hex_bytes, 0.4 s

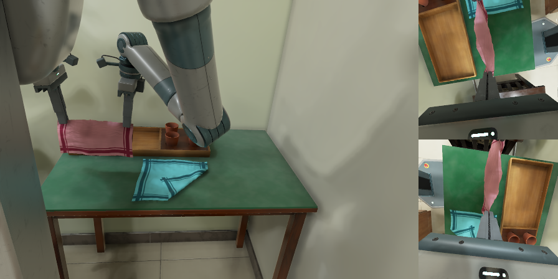R -240 404 883, -12 99 6, -6 -7 100, 2. L -444 404 870, 10 99 7, 7 6 -100, 2. Base. Camera 591, 4 45 89, 100 -9 0

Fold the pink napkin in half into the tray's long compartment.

78DC9189C6A17FE7ABFCD86839A8B79687ED7E5FC4800800800
